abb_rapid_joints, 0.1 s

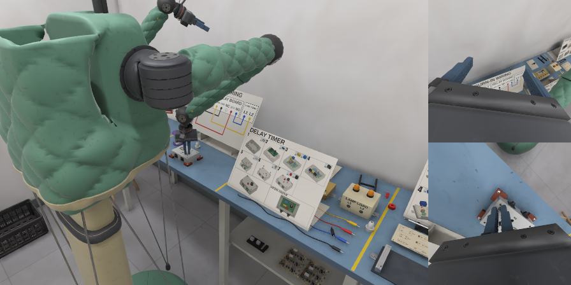R joints 92 -1 -133 113 -108 50 -110, 471 142 75, 0 0 -100, -76 65 0, 8. L joints 50 46 -18 128 -118 83 16, 728 244 656, 74 -45 -51, -56 -82 -9, 110. Torso joints 870. Base. Camera -373 -815 840, 65 59 -49, 67 -74 -1
T_ROB_R: MoveAbsJ [92.3,-0.7,-132.8,112.9,-108.1,50.2,-110.3], vmax, fine, tool0;
T_ROB_R: g_MoveTo 7.8;
T_ROB_L: MoveAbsJ [50.2,46.5,-18.4,128.5,-118.0,82.9,16.2], vmax, fine, tool0;
T_ROB_L: g_MoveTo 110.0;
Set_torso [870.2];
Set_base [0.0,0.0,0.0];

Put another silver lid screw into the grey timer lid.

T_ROB_R: MoveAbsJ [91.7,-0.6,-132.6,112.8,-108.6,50.6,-110.1], vmax, fine, tool0;
T_ROB_R: g_MoveTo 0.0;
Set_base [0.2,0.1,0.0];
